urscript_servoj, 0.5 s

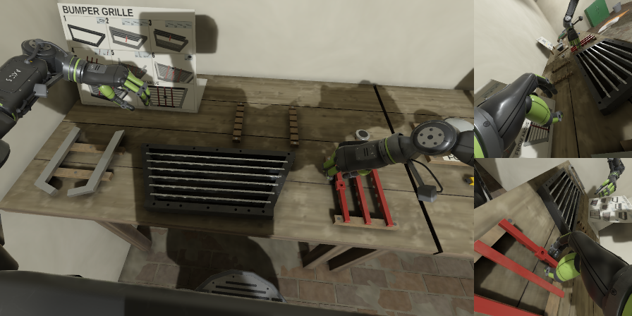R joints 93 66 -118 107 118 -37 -75, 426 -234 27, 21 0 -98, -1 100 0, 25, tips 15 27 124, 24 67 125, 6 67 125, -10 40 66, -21 39 60. L joints 69 50 -64 44 -44 88 88, 547 339 118, 6 -42 -91, -15 89 -42, 39, tips 15 -20 124, 24 -74 125, 7 -74 125, -10 -40 66, -22 -39 59. Torso joints 446. Base. Head 6 55. Camera 95 8 544, 57 6 -82, 11 -99 0
servoj([1.6282, 1.1480, -2.0532, 1.8613, 2.0564, -0.6518, -1.3061]) # right
rq_move(189) # right
set_thumb([0.015, 0.027, 0.124]) # right
set_index([0.024, 0.067, 0.125]) # right
set_middle([0.006, 0.067, 0.125]) # right
set_ring([-0.010, 0.040, 0.066]) # right
set_little([-0.021, 0.039, 0.060]) # right
servoj([1.1984, 0.8770, -1.1099, 0.7708, -0.7732, 1.5373, 1.5317]) # left
rq_move(152) # left
set_thumb([0.015, -0.020, 0.124]) # left
set_index([0.024, -0.074, 0.125]) # left
set_middle([0.007, -0.074, 0.125]) # left
set_ring([-0.010, -0.040, 0.066]) # left
set_little([-0.022, -0.039, 0.059]) # left
set_torso([0.446])
set_base([0.000, 0.000, 0.0000])
set_head([0.1057, 0.9612])

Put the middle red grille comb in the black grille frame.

servoj([1.6288, 1.1486, -2.0532, 1.8623, 2.0555, -0.6522, -1.3054]) # right
rq_move(227) # right
set_thumb([0.015, 0.035, 0.125]) # right
set_index([0.024, 0.059, 0.126]) # right
set_middle([0.006, 0.058, 0.125]) # right
set_middle([0.007, -0.073, 0.125]) # left
set_little([-0.021, -0.039, 0.059]) # left
set_base([0.000, 0.000, 0.0002])
